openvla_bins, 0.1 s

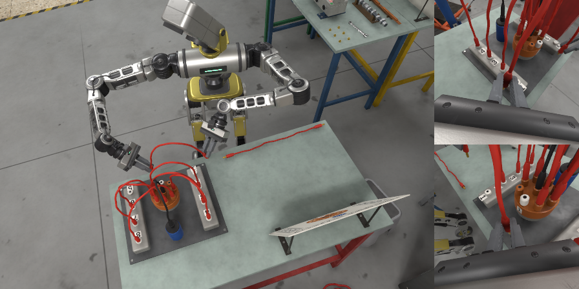R -286 98 1329, 78 50 37, -22 78 -59, 14. L -45 36 1291, -36 91 21, -79 -42 45, 14. Base. Camera 1275, -7 -56 -83

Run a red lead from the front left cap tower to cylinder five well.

110 133 125 128 138 127 0 112 131 124 122 120 127 0 128 128 128
